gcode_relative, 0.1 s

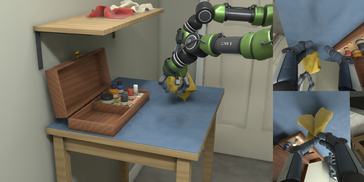R 359 -165 176, 8 19 -98, -93 38 0, 0, tips 0 -5 143, 12 7 145, -12 8 145. L 352 23 121, 12 -46 -88, 97 26 0, 30, tips 0 24 145, 12 -23 147, -12 -23 147. Base. Camera 92 1270 559, 30 -90 -33, -95 -31 0

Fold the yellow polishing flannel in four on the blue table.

T1 G91 G1 X2.5 Y5.5 Z2.6 A-0.5 B0.1 C-3.4 S0.0
T2 G91 G1 X-5.5 Y3.6 Z0.5 A-0.3 B0.0 C2.4 S30.3
